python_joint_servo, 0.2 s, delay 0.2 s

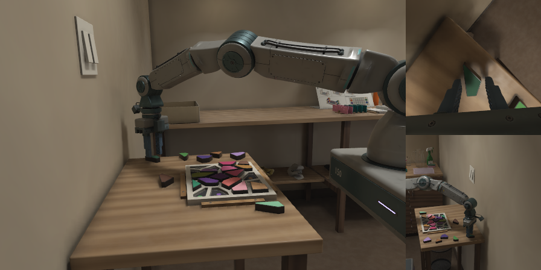R joints 22 72 -27 41 28 72 -2, 669 -362 30, 0 1 -100, -62 -78 -1, 37. Torso joints 496. Base. Camera 494 641 288, 1 -98 -20, -100 0 -3
arm.servo_j([0.384, 1.252, -0.479, 0.720, 0.492, 1.252, -0.041])
arm.gripper.move(0.037)
torso.move(0.496)
base.move(0.000, 0.000, 0.000)

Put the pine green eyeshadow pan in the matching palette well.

arm.servo_j([0.385, 1.262, -0.476, 0.721, 0.493, 1.240, -0.041])
